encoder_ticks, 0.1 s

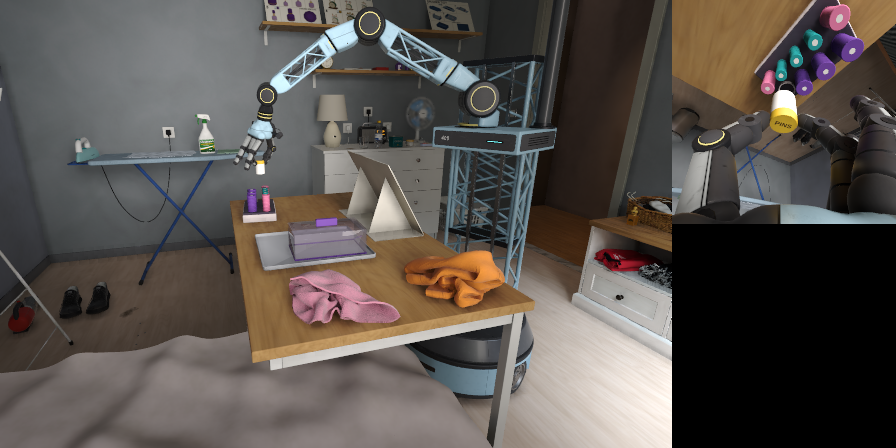R joints 45 54 5 72 -18 43 -44, 684 -627 987, 5 -25 -97, 97 23 -1, 32, tips 0 -30 175, 30 95 176, 0 26 177, -30 102 174. Torso joints 592. Base. Camera 1487 837 1223, -61 -73 -30, -77 64 0
2562,2661,2101,2870,1846,2540,1545,32,0,-30,175,30,95,176,0,26,177,-30,102,174,592,0,0,2048

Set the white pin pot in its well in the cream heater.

2572,2729,2103,2808,1843,2525,1524,18,0,-17,171,30,95,176,0,8,171,-30,108,169,592,0,0,2048
